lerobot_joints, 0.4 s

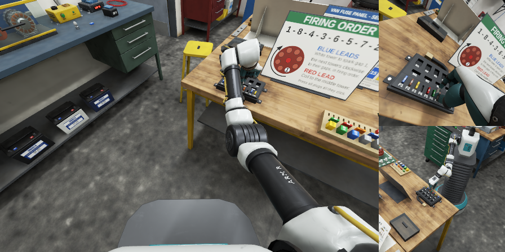R joints 59 -3 57 -27 -82 38, 696 -273 78, 2 -2 -100, 77 -64 3, 6, tips 16 32 124, 15 61 126, 7 45 63, -10 43 56, -22 41 51. Torso joints 301. Base. Camera 103 -4 530, 59 -1 -81, -1 -100 0
{"j1.pos": 58.6, "j2.pos": -2.8, "j3.pos": 57.4, "j4.pos": -26.6, "j5.pos": -81.6, "j6.pos": 37.9, "grip.pos": 6, "thumb_x.pos": 16.5, "thumb_y.pos": 32.3, "thumb_z.pos": 124.3, "index_x.pos": 15.4, "index_y.pos": 61.2, "index_z.pos": 125.5, "middle_x.pos": 7.0, "middle_y.pos": 44.8, "middle_z.pos": 62.7, "ring_x.pos": -10.4, "ring_y.pos": 43.2, "ring_z.pos": 55.9, "little_x.pos": -21.9, "little_y.pos": 41.3, "little_z.pos": 51.0, "t1.pos": 300.8, "forward.pos": 0.0, "left.pos": 0.0, "turn_left.pos": 0.0}

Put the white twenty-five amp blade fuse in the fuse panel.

{"j1.pos": 62.7, "j2.pos": -5.9, "j3.pos": 47.2, "j4.pos": -30.2, "j5.pos": -77.5, "j6.pos": 44.0, "grip.pos": 0, "thumb_x.pos": 17.1, "thumb_y.pos": 46.2, "thumb_z.pos": 120.3, "index_x.pos": 17.4, "index_y.pos": 47.9, "index_z.pos": 121.4, "middle_x.pos": 6.9, "middle_y.pos": 45.0, "middle_z.pos": 63.4, "ring_x.pos": -10.8, "ring_y.pos": 42.8, "ring_z.pos": 55.3, "little_x.pos": -21.4, "little_y.pos": 41.3, "little_z.pos": 50.9, "t1.pos": 300.8, "forward.pos": 0.0, "left.pos": 0.0, "turn_left.pos": 0.0}
